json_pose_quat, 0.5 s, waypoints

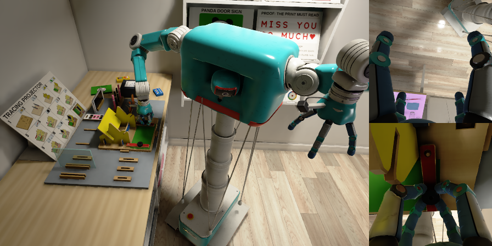R 180 -390 57, 0 0 -100, -97 22 0, 21, tips 0 -17 122, 17 0 122, 0 18 122, -17 0 123. L 265 391 464, 0 0 -100, 0 -100 0, 126, tips 0 73 123, 73 0 123, 0 -73 123, -73 0 123. Base. Camera 829 377 862, -61 -47 -63, -62 78 2
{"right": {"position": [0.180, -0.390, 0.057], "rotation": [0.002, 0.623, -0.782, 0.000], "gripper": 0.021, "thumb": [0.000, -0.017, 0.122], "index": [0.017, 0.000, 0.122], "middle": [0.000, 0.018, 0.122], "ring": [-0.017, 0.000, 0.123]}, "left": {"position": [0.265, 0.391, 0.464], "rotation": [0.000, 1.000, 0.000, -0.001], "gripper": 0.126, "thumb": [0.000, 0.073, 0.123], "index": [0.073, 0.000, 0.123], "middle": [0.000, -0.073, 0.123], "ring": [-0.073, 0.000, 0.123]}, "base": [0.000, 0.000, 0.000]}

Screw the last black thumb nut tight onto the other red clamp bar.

{"right": {"position": [0.179, -0.391, 0.056], "rotation": [0.002, 0.084, -0.996, 0.002], "gripper": 0.007, "thumb": [0.000, -0.002, 0.115], "index": [-0.004, 0.000, 0.111], "middle": [0.000, -0.003, 0.111], "ring": [0.004, 0.000, 0.110]}, "left": {"position": [0.265, 0.391, 0.463], "rotation": [0.000, 1.000, 0.000, 0.000]}, "base": [0.000, 0.000, -0.001]}
